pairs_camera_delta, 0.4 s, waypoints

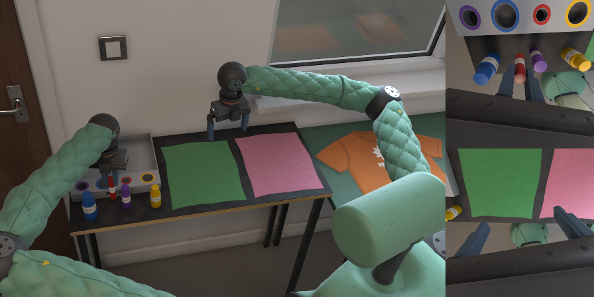R 15 -55 1484, -6 73 68, 88 -28 39, 110. L -341 98 1421, -6 73 68, 100 6 2, 18. Base. Camera 1188, 7 -73 -68

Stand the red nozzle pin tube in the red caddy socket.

R: position x=+0 y=+0 z=+3 rotation rx=-0.1 ry=-0.1 rz=+0.1 | L: position x=+24 y=-54 z=+62 rotation rx=-0.1 ry=+0.1 rz=+0.1 grip=-10 | base forward=+0 left=+0 turn_left=+0.1
